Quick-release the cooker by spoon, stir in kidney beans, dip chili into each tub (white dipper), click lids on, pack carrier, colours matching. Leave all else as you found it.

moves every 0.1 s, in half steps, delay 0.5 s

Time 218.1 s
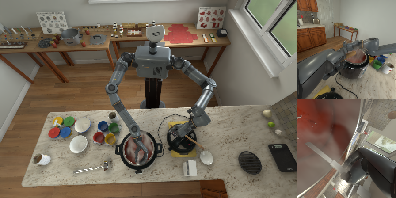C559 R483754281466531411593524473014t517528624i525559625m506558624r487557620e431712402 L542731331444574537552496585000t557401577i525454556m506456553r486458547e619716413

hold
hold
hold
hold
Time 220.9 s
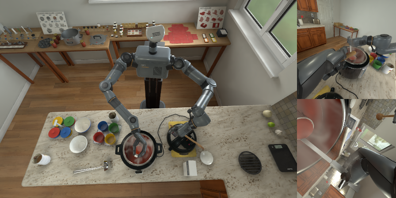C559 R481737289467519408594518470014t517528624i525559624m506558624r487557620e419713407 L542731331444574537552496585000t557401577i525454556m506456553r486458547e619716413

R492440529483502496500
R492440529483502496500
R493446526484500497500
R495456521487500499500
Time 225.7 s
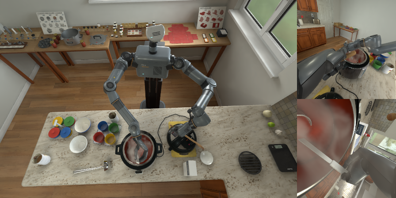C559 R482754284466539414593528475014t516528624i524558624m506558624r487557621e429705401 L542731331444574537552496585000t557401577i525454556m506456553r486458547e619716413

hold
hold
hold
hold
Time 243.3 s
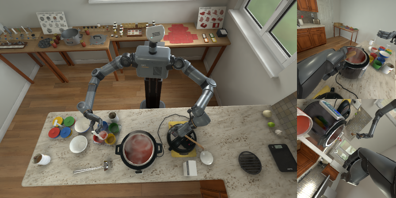C559 R409726324513498401599505513014t517528624i525558624m506558624r487557621e389729454 L542731331444574537552496585000t557401577i525454556m506456553r486458547e619717413

R455536511502494499500
R467528508500494500500t505536485i498480491r499497499
R479518506
R489508504
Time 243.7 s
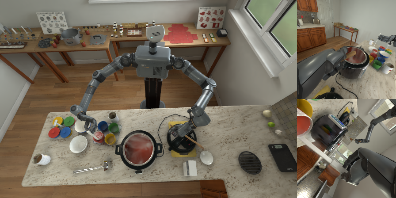C559 R395738328522497403597505522014t517528624i525558624m506558624r487557621e391731450 L542731331444574537552496585000t557401577i525454556m506456553r486458547e619717413

hold
hold
R500498500
R504500499501500502500
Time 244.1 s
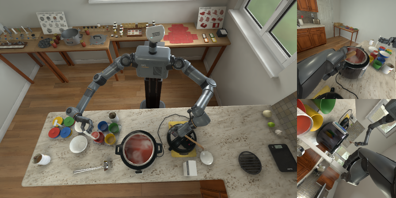C559 R386745330527497404596505527014t517528624i525558624m506558624r487557621e394731442 L542731331445574537552496585000t557401577i525454556m506456553r486458547e619717413

R521502499502500516500
R540506498501500532500
R551506500502500538500
R552506502502500538500
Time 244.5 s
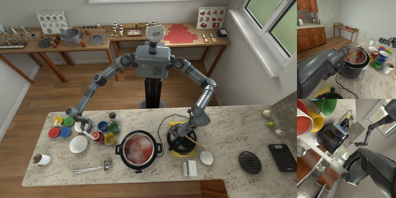C559 R385746330527498404596505527014t517528624i525559624m506558624r487556621e395731441 L542731331444574537552496585000t557401577i525454556m506456553r486458547e619717413

R551508500502500538500
R551510498503500537500
R550514496503500537500
R548518497502498538500i498479490r499499500
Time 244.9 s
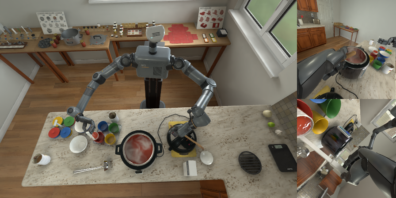C559 R391747329527503404594519527014t517528624i525559624m506558624r487556620e392730445 L542732331444574537552496585000t557401577i525454556m506456553r486458547e619717413

R546524498502498538500
R544528498503500537500
R544532498503500537500
R544534498502500538500
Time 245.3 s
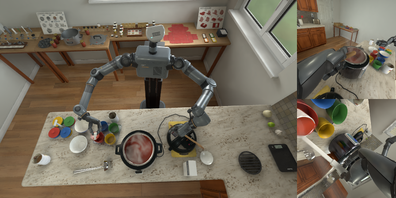C559 R402750329524512404586544527014t518529624i525559624m506558624r487556620e388725452 L542731331444574537552496585000t557401577i525454556m506456553r486458547e619717413

R544538498503500537500
R542538499503500537500
R538538498504500539500
R533542498504500539500
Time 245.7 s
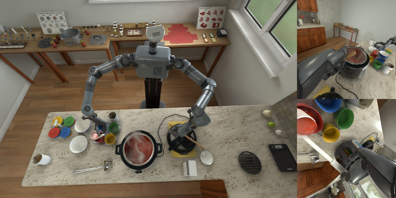C559 R412756328520520404570565528014t518529624i525559624m506558624r487556620e386720453 L542731331444574537552496585000t557401577i525454556m506456553r486458547e619717413

R527544498502498538500
R523548500502498538500
R521550499504500539500
R519550499504502539500
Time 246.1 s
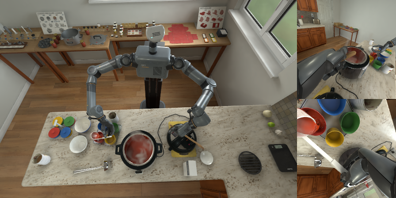C559 R421765328514526404550582529014t518529624i525559624m506558624r487556620e386715449 L542731331445574537552496585000t557401577i525454556m506456553r486458547e619717413

R519550499504502539500t502535485i498478490r499499500
R519550499502500538500
R518550497502500538500
R517548500503502535500
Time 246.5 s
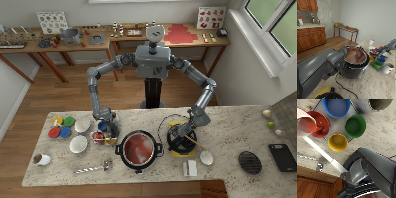C559 R426775328507530405525592531013t518529624i525559624m506558624r487556620e388711442 L542731331445574537552496585000t557401577i525454556m506456553r486458547e619717413

R509530501502502523500
hold
R499500503501500502500
R501498502501500502500
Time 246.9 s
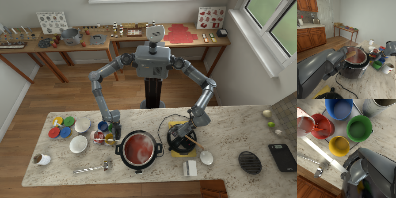C559 R430787327498532405499595532013t517529624i525559624m506558624r487556621e393713432 L542731331445574537552496585000t557401577i525454556m506456553r486458547e619717413

hold
R500500500
hold
hold
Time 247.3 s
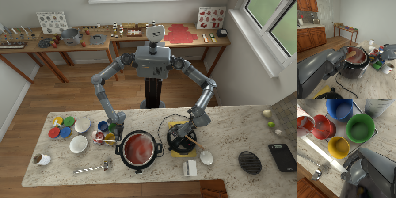C559 R431792327493533406486593533014t517529624i525559624m506558624r487556621e398716427 L542732331444574537552496585000t557401577i525454556m506456553r486458547e619717413

hold
hold
hold
hold
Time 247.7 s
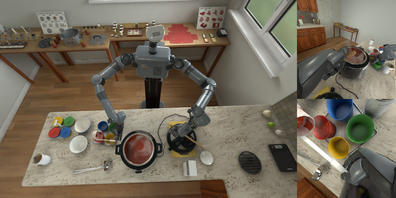C559 R431792327493533406485593533014t517529624i525559624m506558624r487556621e398716427 L542731331444574537552496585000t557401577i525454556m506456553r486458547e619717413

hold
hold
hold
hold
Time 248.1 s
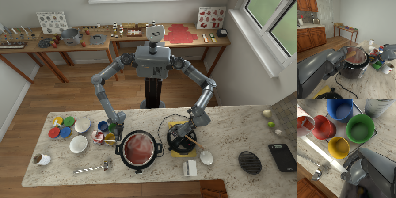C559 R431792327493533406486593533014t517529624i525559624m506558624r487556621e398716427 L542731331444574537552496585000t557401577i525454556m506456553r486458547e619717413

hold
hold
hold
hold
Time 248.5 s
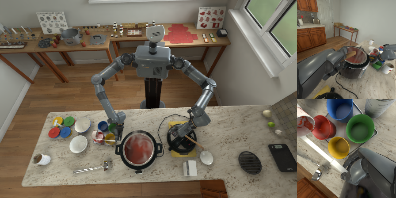C559 R431792327493533406486593534014t517529624i525559624m506558624r487556621e398716427 L542731331444574537552496585000t557401577i525454556m506456553r486458547e619717413

hold
hold
hold
hold
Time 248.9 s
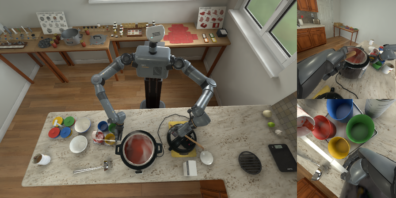C559 R431792327493533406486593534014t517529624i525559624m506558624r487556621e398716427 L542731331444574537552496585000t557401577i525454556m506456553r486458547e619717413

hold
hold
hold
hold
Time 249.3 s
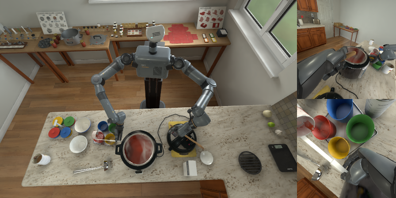C559 R431792327493533406486593534014t517529624i525559624m506558624r487556621e398716427 L542731331444574537552496585000t557401577i525454556m506456553r486458547e619717413

hold
hold
hold
hold
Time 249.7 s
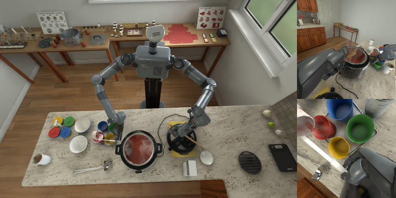C559 R431792327493533406486593534014t517529624i525559624m506558624r487556621e398716427 L542731331444574537552496585000t557401577i525454556m506456553r486458547e619717413

hold
hold
hold
hold
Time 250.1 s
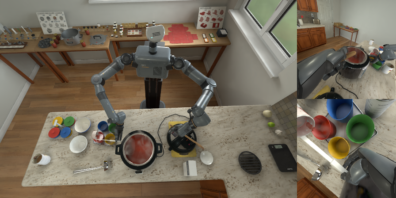C559 R431792327493533406486593534014t517529624i525559624m506558624r487556621e398716427 L542731331444574537552496585000t557401577i525454556m506456553r486458547e619717413

hold
hold
hold
hold
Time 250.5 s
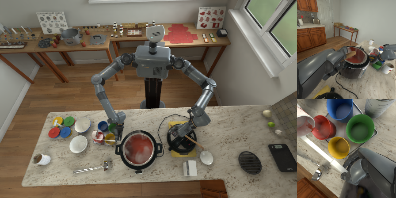C559 R431792327493533406486593534014t517529624i525559624m506558624r487556621e398716427 L542731331444574537552496585000t557401577i525454556m506456553r486458547e619717413

hold
hold
hold
hold
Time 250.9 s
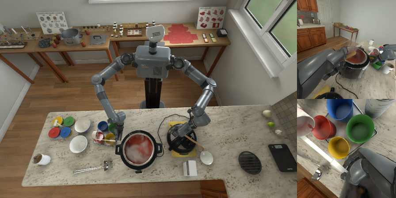C559 R431792327493533406486593534014t517529624i525559624m506558624r487556621e398716427 L542731331444574537552496585000t557401577i525454556m506456553r486458547e619717413

hold
hold
hold
hold
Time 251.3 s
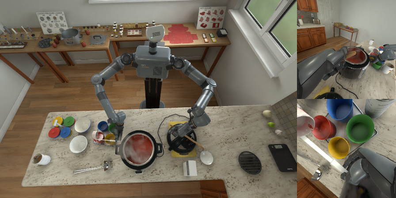C559 R431792327493533406486593534014t517529624i525559624m506558624r487556621e398716427 L542731331444574537552496585000t557401577i525454556m506456553r486458547e619717413

hold
hold
hold
hold
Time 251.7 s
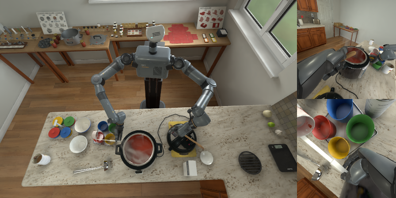C559 R431792327493533406486593534014t517529624i525559624m506558624r487556621e398716427 L542731331444574537552496585000t557401577i525454556m506456553r486458547e619717413

hold
hold
hold
hold
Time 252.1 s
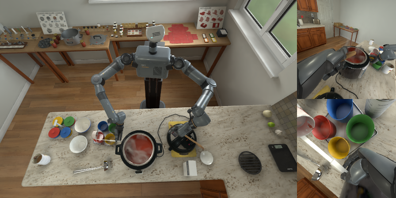C559 R431792327493533406486593534014t517529624i525559624m506558624r487556621e398716427 L542731331444574537552496585000t557401577i525454556m506456553r486458547e619717413

hold
hold
hold
hold
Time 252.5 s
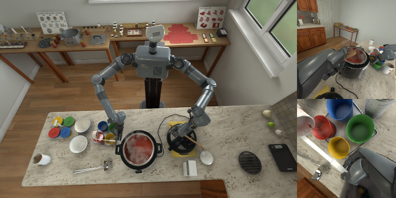C559 R431792327493533406486593534014t517529624i525559624m506558624r487556621e398716427 L542731331444574537552496585000t557401577i525454556m506456553r486458547e619717413

hold
R492478501499500485500
R484456502499500468500
R480446503498498462500
